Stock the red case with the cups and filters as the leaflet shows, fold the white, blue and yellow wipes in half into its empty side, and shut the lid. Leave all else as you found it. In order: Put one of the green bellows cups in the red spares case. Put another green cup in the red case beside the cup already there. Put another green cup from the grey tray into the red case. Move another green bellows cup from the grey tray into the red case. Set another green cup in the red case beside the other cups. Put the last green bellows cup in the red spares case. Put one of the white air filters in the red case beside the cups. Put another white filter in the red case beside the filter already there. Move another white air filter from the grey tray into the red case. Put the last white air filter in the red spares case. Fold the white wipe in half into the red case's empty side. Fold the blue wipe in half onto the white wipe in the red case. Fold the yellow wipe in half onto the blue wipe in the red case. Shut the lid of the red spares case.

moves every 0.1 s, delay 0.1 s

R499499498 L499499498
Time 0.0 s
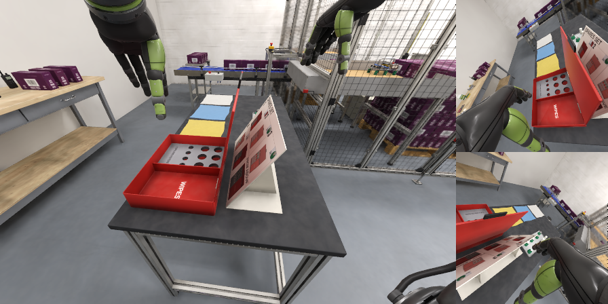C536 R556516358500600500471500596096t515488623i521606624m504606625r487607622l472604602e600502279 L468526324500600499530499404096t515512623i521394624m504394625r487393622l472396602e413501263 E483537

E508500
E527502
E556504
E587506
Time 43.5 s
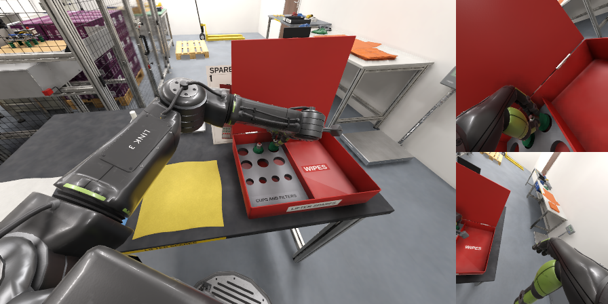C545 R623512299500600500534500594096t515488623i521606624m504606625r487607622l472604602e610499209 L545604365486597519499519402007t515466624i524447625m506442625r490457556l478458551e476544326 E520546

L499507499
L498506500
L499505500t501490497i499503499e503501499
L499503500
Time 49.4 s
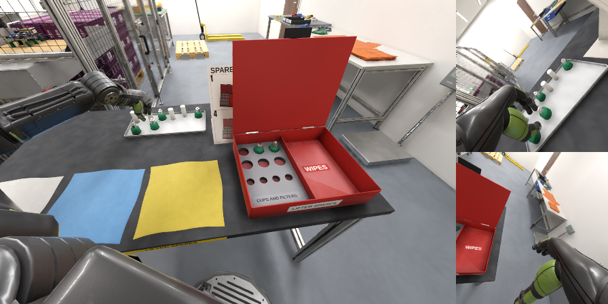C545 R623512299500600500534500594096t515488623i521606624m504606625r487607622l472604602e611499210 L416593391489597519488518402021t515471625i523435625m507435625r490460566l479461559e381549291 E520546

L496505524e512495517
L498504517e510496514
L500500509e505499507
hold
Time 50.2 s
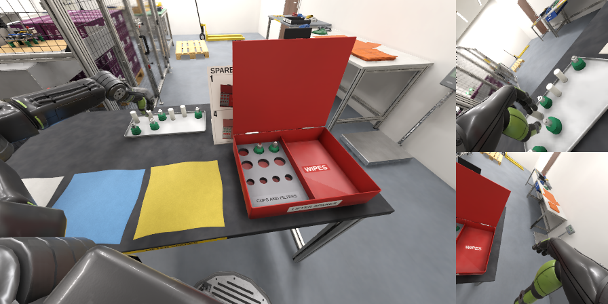C545 R623513299500600500534500594096t515488623i521606624m504606625r487607622l472604602e612499210 L413596403489597520488519403021t515471625i523435625m507435625r490460566l479461559e386547299 E520546

L501503499t500507500i500492500m500493500
L502511500
L502517500t500506500m500494500
L501519500
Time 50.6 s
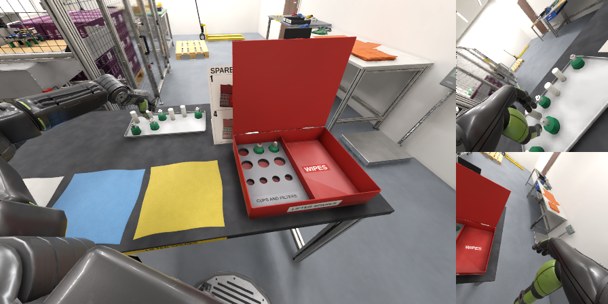C545 R623513299500600500534500594096t515488623i521606624m504606625r487607622l472604602e611499210 L414600403489597520488519403033t515477625i523428625m507429625r490460566l479461559e386547300 E520546

L501518500
L501517499
L500512498
L500504499
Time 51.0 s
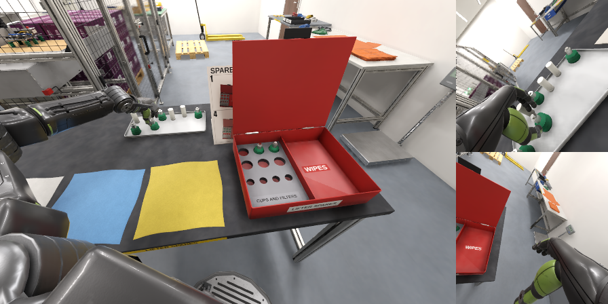C545 R623513299500600500534500594096t515488623i521606624m504606625r487607622l472604602e612499209 L414608403488597520488519403036t515478625i523427625m507428625r490460566l479461559e387549301 E520546

hold
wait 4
L501498498
L502498498
hold
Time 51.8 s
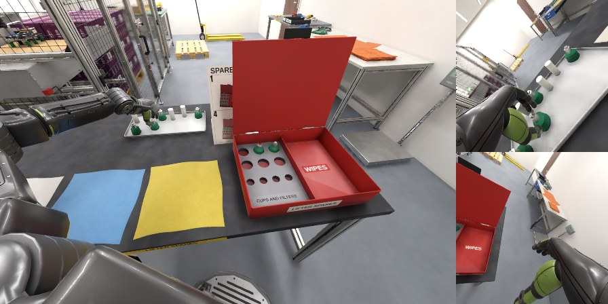C545 R623513299500600500534500594096t515488623i521606624m504606625r487607622l472604602e611499209 L414608403489597520488519403036t515478625i523427625m507428625r490460566l479461559e387549301 E520546

hold
hold
Lt500494500i500505500m500505500
hold
Lt500494500i500505500m500505500
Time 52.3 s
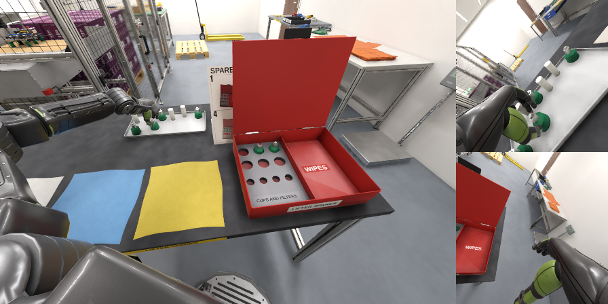C545 R623513299500600500534500594096t515488623i521606624m504606625r487607622l472604602e611499209 L414608403489597520488519403031t515476625i523430625m507430625r490460566l479461559e387549301 E520546

Lt500495500i500505500m500505500
Lt500495500i500505500m500505500
Lt500496500i500505500m500505500
Lt500495500i500505500m500505500
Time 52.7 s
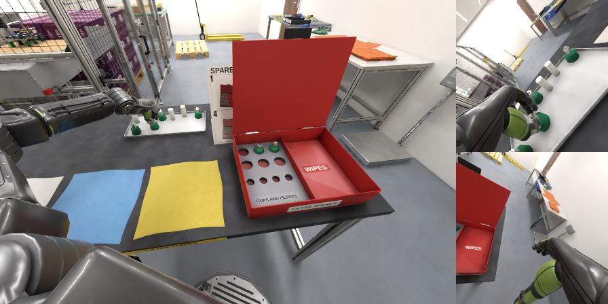C545 R623513299500600500534500594096t515488623i521606624m504606625r487607622l472604602e611499209 L414608403489597520488519403018t515469625i523436625m507436625r490460566l479461559e387549301 E520546

Lt500495500i500505500m500505500
Lt500500499i500505500m500500499
Lt500501499i500505500m500500499
Li500505500
